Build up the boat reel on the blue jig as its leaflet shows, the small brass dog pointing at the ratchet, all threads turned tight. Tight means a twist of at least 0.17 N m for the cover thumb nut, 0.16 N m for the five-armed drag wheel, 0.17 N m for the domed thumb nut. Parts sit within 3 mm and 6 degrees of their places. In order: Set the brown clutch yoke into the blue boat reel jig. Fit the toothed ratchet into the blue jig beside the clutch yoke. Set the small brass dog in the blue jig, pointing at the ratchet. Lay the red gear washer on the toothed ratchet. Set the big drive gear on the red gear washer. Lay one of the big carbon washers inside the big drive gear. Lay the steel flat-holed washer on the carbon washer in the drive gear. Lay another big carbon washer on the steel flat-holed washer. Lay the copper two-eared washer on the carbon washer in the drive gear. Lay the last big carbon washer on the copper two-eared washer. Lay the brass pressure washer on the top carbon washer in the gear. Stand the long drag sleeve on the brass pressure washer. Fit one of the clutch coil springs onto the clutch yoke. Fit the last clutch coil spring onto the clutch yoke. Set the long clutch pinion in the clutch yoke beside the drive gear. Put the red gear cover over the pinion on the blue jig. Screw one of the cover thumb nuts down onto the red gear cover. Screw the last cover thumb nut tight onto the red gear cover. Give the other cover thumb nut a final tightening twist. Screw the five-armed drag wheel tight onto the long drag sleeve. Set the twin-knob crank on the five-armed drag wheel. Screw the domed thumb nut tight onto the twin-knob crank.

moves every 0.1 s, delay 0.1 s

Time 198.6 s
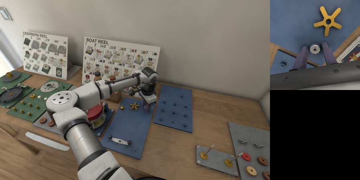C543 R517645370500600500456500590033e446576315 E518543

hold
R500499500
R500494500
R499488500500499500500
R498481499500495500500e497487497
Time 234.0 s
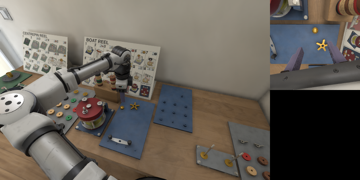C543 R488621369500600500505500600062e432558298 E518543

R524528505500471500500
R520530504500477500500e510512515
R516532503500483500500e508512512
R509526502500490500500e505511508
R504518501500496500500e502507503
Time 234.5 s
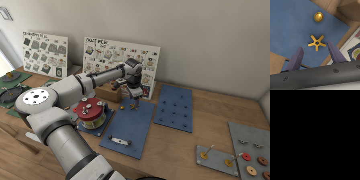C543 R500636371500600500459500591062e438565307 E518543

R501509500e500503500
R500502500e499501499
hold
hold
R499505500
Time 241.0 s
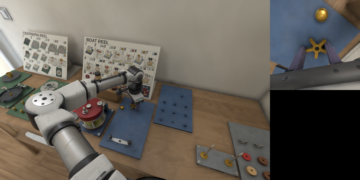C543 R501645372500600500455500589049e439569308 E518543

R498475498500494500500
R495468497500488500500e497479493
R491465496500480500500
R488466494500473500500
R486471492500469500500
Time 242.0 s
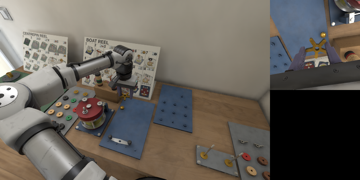C543 R488616365500600500403500526049e433551295 E518543

R475485487499468500500e489494477
R474486487499468500500e487502477
R473488486500468500500
R473490486500468500500
R473491485500469500500e491499476
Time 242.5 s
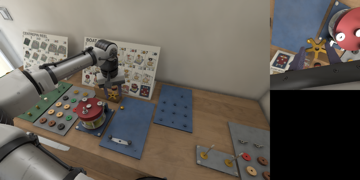C543 R474608358500600500406500466049e427548282 E518543

R472493486500469500500e489506476
R471495486500468500500
R471495485499468500500
R470496484499469500500
R469499484500472500500e496494473
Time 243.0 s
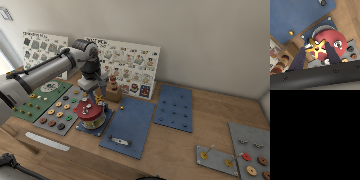C543 R458605350500600500441500419049e422547269 E518543

R468502483500478500500e497495473
R472504485500486500500e497499478
R481505490500494500500e497503486
R489505495e498503493
hold
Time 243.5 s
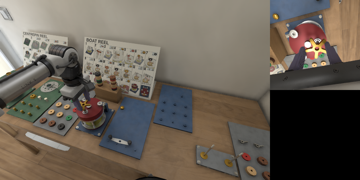C543 R444607343500600500467500406049e420547257 E518543

hold
hold
R500500500500499500500
hold
R500500500500500500500
hold
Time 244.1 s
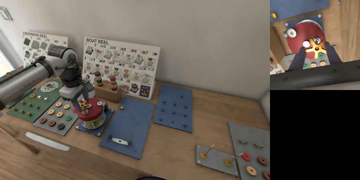C543 R444607343500600500467500406049e420547256 E518543

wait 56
R501503500
R501506500
R501508501500501500500
R500508501
R500507500
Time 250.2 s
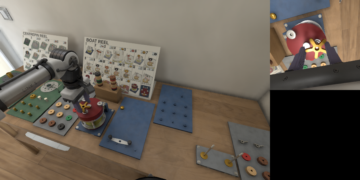C543 R444610343500600500466500406049e419548256 E518543

R500507499
R500508500
R500508500
R500505500
hold
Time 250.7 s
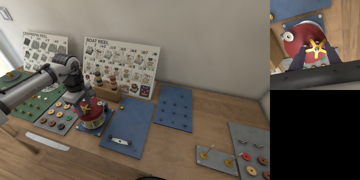C543 R444613343500600500466500406049e419550257 E518543

hold
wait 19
R500501500500524500500e499503500
R501501499500548500500
R501501498500557500500e497512500
R501501498500558500500
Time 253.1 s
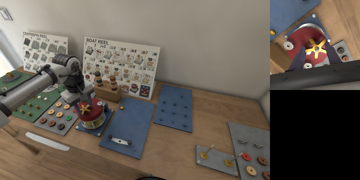C543 R445613343500600500429500430049e418552257 E518543

R500501498500558500500e497513499
R500501497500558500500
R499501497500558500500e497513498
R499501498500558500500e498510499
R498501498500558500500
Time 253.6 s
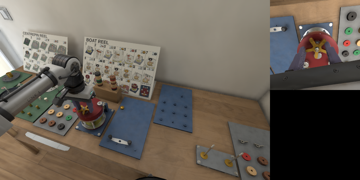C543 R445613342500600500404500529049e416559256 E518543

R498501498500558500500e498510498
R497501498500558500500
R497501499500558500500e498511498
R497501499500558500500e499509500
R497501500500558500500
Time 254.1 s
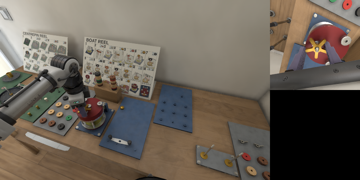C543 R444613341500600500481500598049e415565256 E518543

R497501500500558500500e499509500
R497501501500557499500
R497501501500557499500e500506502
R498501501500558500500
R498501501500558500500e500507503
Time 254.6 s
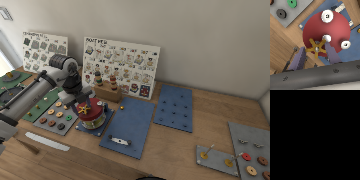C543 R443613342500600500577500563049e415568257 E518543

R499501501500554500500
R499501501500534500500e500504502
hold
hold
hold
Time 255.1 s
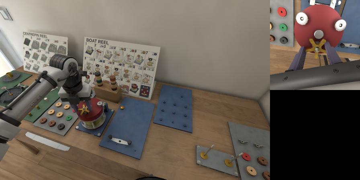C543 R443613342500600500600500506049e415571258 E518543

R499501499500500500510
R499501499500500500508
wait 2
R500500498
R499499493
R496499487
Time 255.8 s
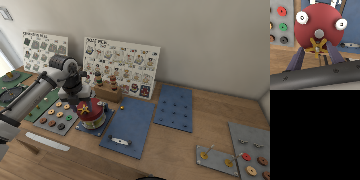C543 R442614342500600500600500505057e415572257 E518543

R491500484e499499483
R487500486
R484500490
R482500496
R480500502
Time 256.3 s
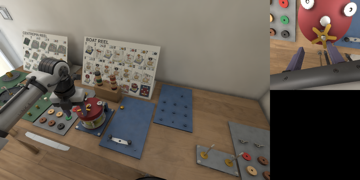C543 R437613335500600500600500506057e414571249 E518543

R482500507
R485500512
R490500516500500500500e501495514
R495500519
R501500520
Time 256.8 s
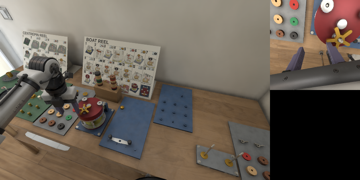C543 R429613340500600500600500505057e415571252 E518543

R507500518
R512500515
R516500511
R519500505
R520500500e500497501
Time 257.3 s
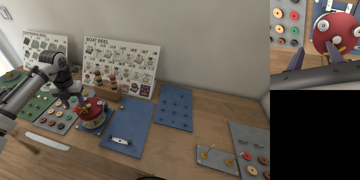C543 R433613348500600500600500506056e416570261 E518543

R518500494
R515500488
R511500484
R506500482
R500500481
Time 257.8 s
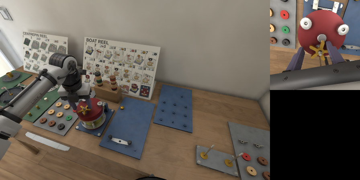C543 R442614344500600500600500506056e415571259 E518543

R494500481
R489500484e499496481
R484500489e500485482
R482500494e501483488
R480500500e501490495
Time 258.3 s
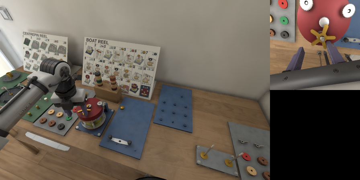C543 R438614336500600500600500506057e415569249 E518543

R481500506
R484500511
R489500515
R494500518
R499500519
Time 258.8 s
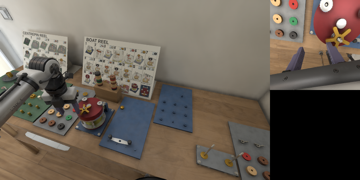C543 R429613339500600500600500505057e415567251 E518543

R505500519
R510500516
R515500512e502496513
R518499507
R519499501
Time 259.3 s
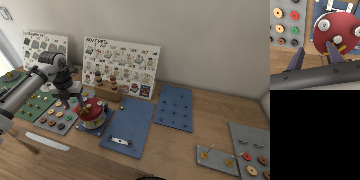C543 R432613348500600500600500506056e416567260 E518543

R519500496
R517500490
R513500485
R507500482
R501500481e498498481
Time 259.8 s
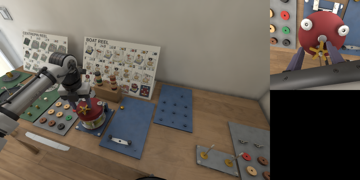C543 R441613345500600500600500506056e416567259 E518543

R496500481
R490500483
R485500487
R483500493
R483500497
